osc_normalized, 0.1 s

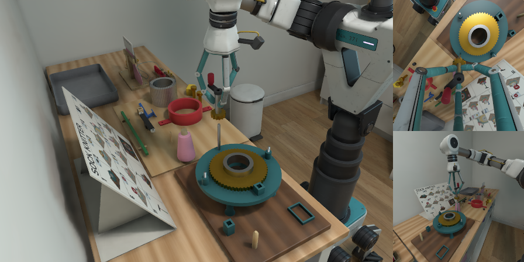R 468 -109 250, 0 -9 -100, 99 17 -2, 11, tips 0 -10 199, 11 6 199, -11 6 199. Base. Camera 863 452 648, -41 -70 -58, -85 53 -5

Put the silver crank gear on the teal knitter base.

[0.004, -0.005, -0.014, 0.000, 0.000, 0.000, 1.00, 0.000, 0.000, 0.000, -0.005, 0.000, -0.006, 0.003, 0.010, -0.001, 0.000, 0.000, 0.000]
